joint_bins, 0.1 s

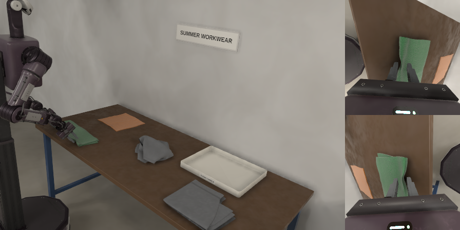R joints -39 9 -29 106 31 -29 92, 298 -125 833, 59 -2 -81, -81 3 -59, 24. L joints -44 5 -14 109 13 -29 -91, 306 169 833, 59 -2 -81, 81 -3 59, 24. Torso joints 900. Base. Camera -569 -1798 1757, 68 63 -36, 70 -71 8

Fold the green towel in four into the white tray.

123 129 127 135 131 128 125 55 122 129 127 134 130 128 127 56 128 128 128 128
